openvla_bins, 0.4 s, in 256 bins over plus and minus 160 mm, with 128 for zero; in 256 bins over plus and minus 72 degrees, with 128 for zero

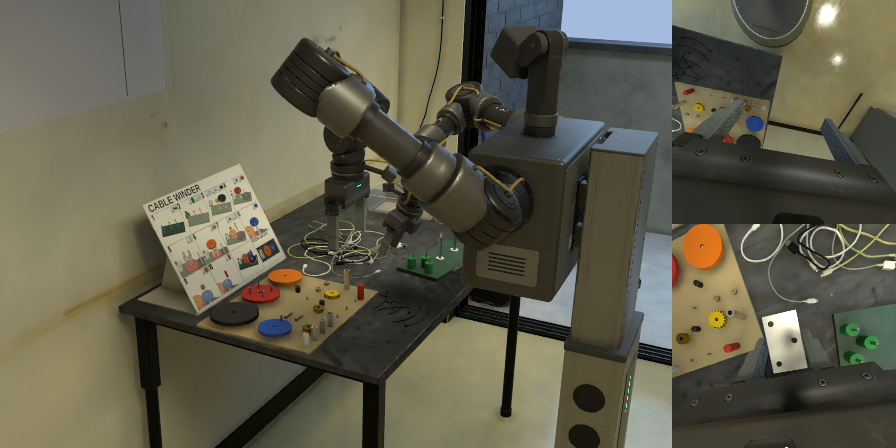R 138 58 2206, -36 77 53, 57 -27 78, 47. L 23 21 1701, 0 94 34, -46 30 -83, 110. Base. Camera 925, 0 -94 -34

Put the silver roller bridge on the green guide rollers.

182 122 176 128 132 129 86 128 128 128 128 128 128 255 128 128 128
